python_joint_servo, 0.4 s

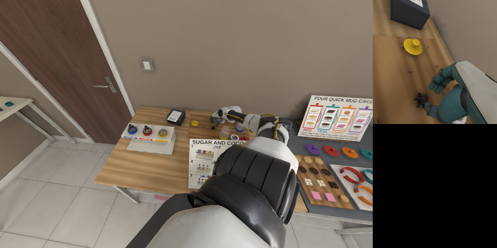R joints -18 66 66 88 -27 -19, 307 -693 63, 2 -1 -100, 97 -26 2, 24, tips 15 28 124, 24 67 125, 6 67 125, -10 40 66, -21 39 59. Torso joints 455. Base. Head -49 47. Camera 42 -67 757, 45 -51 -73, -75 -66 0
arm.servo_j([-0.314, 1.156, 1.151, 1.537, -0.467, -0.335])
arm.gripper.move(0.024)
arm.move_thumb(0.015, 0.028, 0.124)
arm.move_index(0.024, 0.067, 0.125)
arm.move_middle(0.006, 0.067, 0.125)
arm.move_ring(-0.010, 0.040, 0.066)
arm.move_little(-0.021, 0.039, 0.059)
torso.move(0.455)
base.move(0.000, 0.000, 0.000)
head.move(-0.854, 0.818)

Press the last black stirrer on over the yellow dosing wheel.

arm.servo_j([-0.188, 1.057, 1.040, 1.502, -0.519, -0.453])
arm.gripper.move(0.019)
arm.move_thumb(0.015, 0.033, 0.124)
arm.move_index(0.024, 0.063, 0.125)
arm.move_middle(0.006, 0.062, 0.125)
arm.move_ring(-0.010, 0.040, 0.065)
arm.move_little(-0.021, 0.039, 0.060)
